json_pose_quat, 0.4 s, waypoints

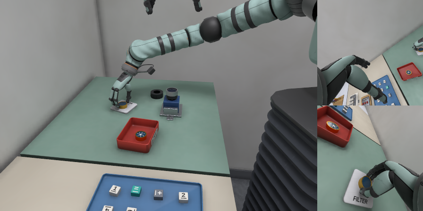R 597 -369 27, 0 0 -100, 82 57 0, 33, tips 13 16 105, 18 62 106, 3 61 106. L 463 -71 397, 0 0 -100, -100 0 0, 81, tips 13 10 103, 18 -89 104, 3 -90 105. Base. Camera 558 409 448, -11 -86 -49, -99 13 0
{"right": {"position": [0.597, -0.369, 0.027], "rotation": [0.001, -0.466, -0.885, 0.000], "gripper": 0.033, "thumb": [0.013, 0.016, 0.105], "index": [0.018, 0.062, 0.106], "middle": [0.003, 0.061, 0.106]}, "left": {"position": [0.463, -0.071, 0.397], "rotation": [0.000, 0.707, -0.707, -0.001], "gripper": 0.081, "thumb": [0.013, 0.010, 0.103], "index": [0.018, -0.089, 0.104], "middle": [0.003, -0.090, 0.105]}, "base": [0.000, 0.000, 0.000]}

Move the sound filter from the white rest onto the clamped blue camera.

{"right": {"position": [0.597, -0.369, 0.023], "rotation": [0.000, -0.466, -0.885, 0.000], "gripper": 0.016, "thumb": [0.013, 0.027, 0.102], "index": [0.017, 0.053, 0.104], "middle": [0.003, 0.056, 0.104]}}
